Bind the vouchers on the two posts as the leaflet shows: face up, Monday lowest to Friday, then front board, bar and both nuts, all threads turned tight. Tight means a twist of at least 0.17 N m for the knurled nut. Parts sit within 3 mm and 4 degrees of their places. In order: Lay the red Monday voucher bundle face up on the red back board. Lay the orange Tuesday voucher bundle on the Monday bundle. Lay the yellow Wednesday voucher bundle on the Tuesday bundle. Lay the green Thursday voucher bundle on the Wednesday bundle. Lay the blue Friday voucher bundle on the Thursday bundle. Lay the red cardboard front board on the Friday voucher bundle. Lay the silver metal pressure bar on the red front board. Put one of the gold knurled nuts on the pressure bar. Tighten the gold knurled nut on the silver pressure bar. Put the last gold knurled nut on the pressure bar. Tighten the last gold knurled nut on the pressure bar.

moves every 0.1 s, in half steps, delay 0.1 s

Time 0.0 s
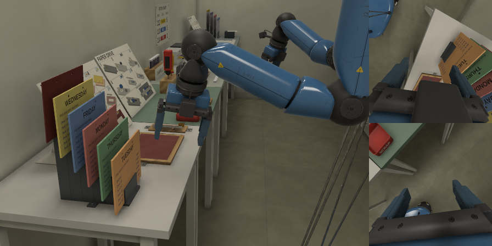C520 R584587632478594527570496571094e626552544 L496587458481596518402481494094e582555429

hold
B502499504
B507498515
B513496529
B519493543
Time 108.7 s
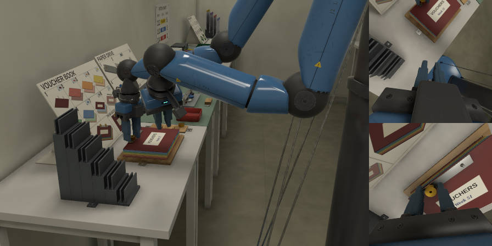C520 R455623546500600500563500578033e532544542 L485589489498585553593482531015e562553436

R501500499500586500500
R501500499500606500500
R501500499500610500500
R501500499500610500500
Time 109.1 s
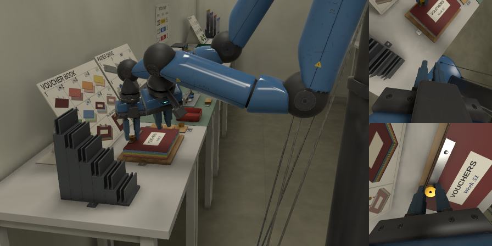C520 R455622546500600501597500526024e533544542 L485589489498585553593482531015e562553436

R500500500500610500500
R500500500499610501500
R499500499499610501500
R499500499500610500500
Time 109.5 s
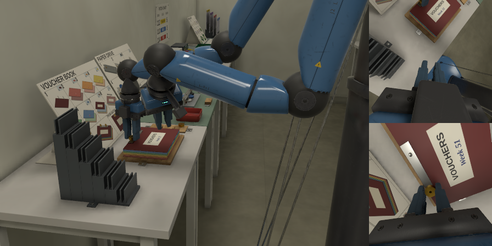C520 R455622546500600500584500446024e533544542 L486589489498585553593482531015e562553436

R499500499500610500500
R499500499500610500500
R499500499500610500500
R497500500501612501500
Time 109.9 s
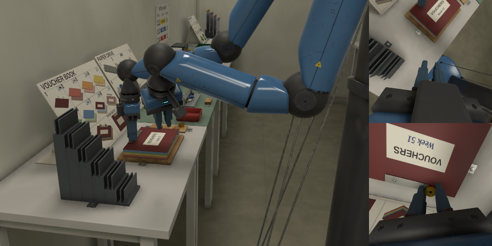C520 R455622546500600500516500401024e533544542 L486589489498585553593482531015e562553436

R499500501501610501490
R499500501500610503500
R499500501499610501500
R499500501500610500500
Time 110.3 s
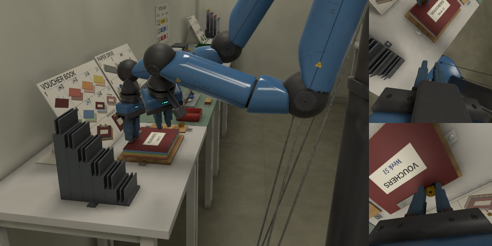C520 R455622546500600500438500422024e533544542 L486589488498585553593482531015e562553436

R499500501500610500500
R499500501501610501500
R499500501501612501500
R499500501500612500500
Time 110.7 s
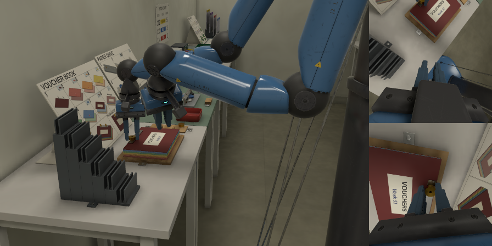C520 R455623546500600500400500494024e532544542 L485589488498585553593482531015e562553436

R499500501500610500500
R501500501501610501500
R501500501501610501500
R501500501500610500500
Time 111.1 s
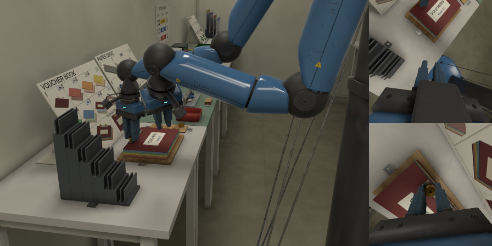C520 R455623546500600500429500570023e532544542 L485589489498585553593482531015e562553436

R501500501500604500510
R501500501500570500509
R501500501500530500500
R501500501500508500500
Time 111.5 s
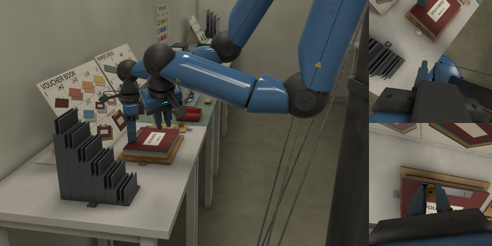C520 R455623546500600500483500599023e532544542 L485589488498585553593482531015e562553436

hold
R500500500
hold
hold
hold
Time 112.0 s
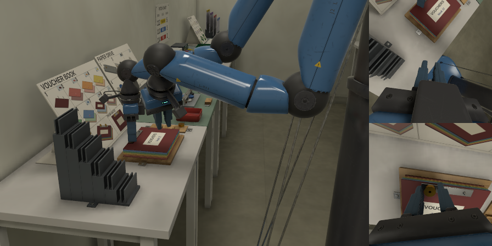C520 R455623546500600500485500599032e532544542 L485589489498585553593482531015e562553436

hold
R500500500500454500500
R500500500500408500500
R501498499500392500500
R501498499500390500500
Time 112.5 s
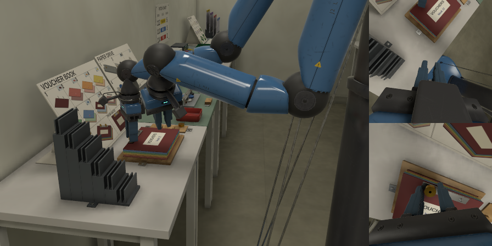C520 R455623546500600500452500588032e532544542 L485589489498585553593482531015e562553436

R500500500500390500500
R500500500500390500500
R500500500500390500500
R500500500500390500500
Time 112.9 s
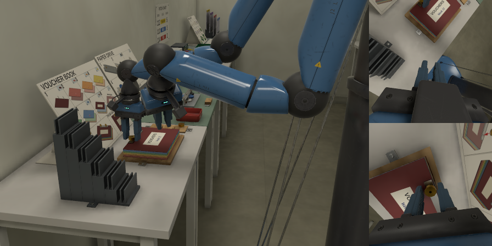C520 R455623546500600500403500524032e533544542 L485589489498585553593482531015e562553436

R500500500500390500500
R500498500500390500500
R501498501500388500500
R501500501501390499500
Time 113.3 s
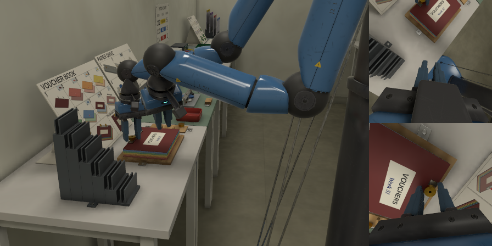C520 R455623546500600500417500444032e533544542 L485589489498585553593482531015e562553436

R501500499501390499500
R499500499500390500500
R500500500500390500500
R501498501500390500500
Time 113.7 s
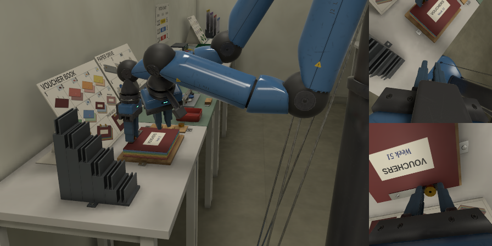C520 R455623546500600500486500401032e533544542 L485589489498585553593482531015e562553436

R500498500500390500500
R500500500500390500500
R500500500501388499500
R500500500501390499500
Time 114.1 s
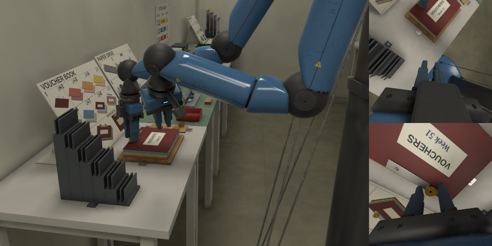C520 R455623546500600500564500423032e533544542 L485589489498585553593482531015e562553436

R500498500500390500500
R500498500500390500500
R501500499500390500500
R501500499500390500500
